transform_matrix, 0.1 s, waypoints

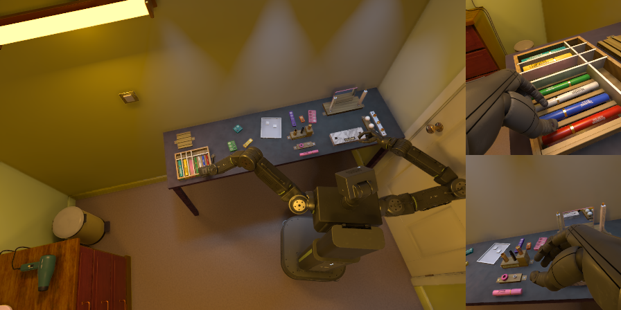R 450 -139 267, 0 82 -58, 100 0 0, 14, tips 13 26 104, 20 52 105, 5 52 106, -9 33 56, -18 33 50. L 349 752 34, 48 11 -87, 31 -95 6, 13, tips 13 -22 105, 13 -57 106, 6 -37 60, -8 -34 55, -18 -33 49. Base. Camera -332 388 1586, 45 11 -89, 7 -99 -8
right matrix: 0.001 1.000 0.003 0.450 0.577 -0.003 0.816 -0.139 0.816 0.000 -0.577 0.267; gripper: 0.014; thumb: 0.013 0.026 0.104; index: 0.020 0.052 0.105; middle: 0.005 0.052 0.106; ring: -0.009 0.033 0.056; little: -0.018 0.033 0.050
left matrix: 0.819 0.312 0.482 0.349 0.299 -0.948 0.106 0.752 0.490 0.057 -0.870 0.034; gripper: 0.013; thumb: 0.013 -0.022 0.105; index: 0.013 -0.057 0.106; middle: 0.006 -0.037 0.060; ring: -0.008 -0.034 0.055; little: -0.018 -0.033 0.049
base: 0.000 0.000 0.000

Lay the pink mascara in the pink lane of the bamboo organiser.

right matrix: 0.001 1.000 0.003 0.450 0.577 -0.003 0.817 -0.140 0.817 0.001 -0.577 0.267; ring: -0.009 0.034 0.055
left matrix: 0.819 0.312 0.481 0.351 0.299 -0.948 0.107 0.747 0.490 0.056 -0.870 0.051; thumb: 0.012 -0.022 0.105; index: 0.012 -0.057 0.106; middle: 0.006 -0.038 0.060
base: 0.000 0.000 0.001
